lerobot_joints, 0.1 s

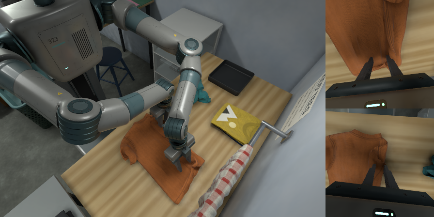R joints 91 -3 -112 90 -89 68 -82, 514 129 820, 0 0 -100, 8 100 0, 30. L joints 80 15 -98 78 68 -72 64, 726 34 812, 26 0 -97, 8 100 2, 49. Torso joints 701. Base. Camera 825 -216 1608, -39 42 -82, 74 67 0
{"right_j1.pos": 90.9, "right_j2.pos": -3.5, "right_j3.pos": -112.4, "right_j4.pos": 90.3, "right_j5.pos": -89.3, "right_j6.pos": 67.7, "right_j7.pos": -81.7, "right_grip.pos": 24, "left_j1.pos": 80.1, "left_j2.pos": 14.7, "left_j3.pos": -97.7, "left_j4.pos": 78.3, "left_j5.pos": 67.8, "left_j6.pos": -72.2, "left_j7.pos": 64.2, "left_grip.pos": 39, "t1.pos": 700.7, "forward.pos": 0.0, "left.pos": 0.0, "turn_left.pos": 0.0}

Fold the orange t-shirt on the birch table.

{"right_j1.pos": 90.8, "right_j2.pos": -3.4, "right_j3.pos": -112.5, "right_j4.pos": 90.4, "right_j5.pos": -89.4, "right_j6.pos": 67.6, "right_j7.pos": -81.6, "right_grip.pos": 24, "left_j1.pos": 80.1, "left_j2.pos": 14.7, "left_j3.pos": -97.7, "left_j4.pos": 78.3, "left_j5.pos": 67.8, "left_j6.pos": -72.2, "left_j7.pos": 64.2, "left_grip.pos": 39, "t1.pos": 700.7, "forward.pos": 0.0, "left.pos": 0.0, "turn_left.pos": 0.0}
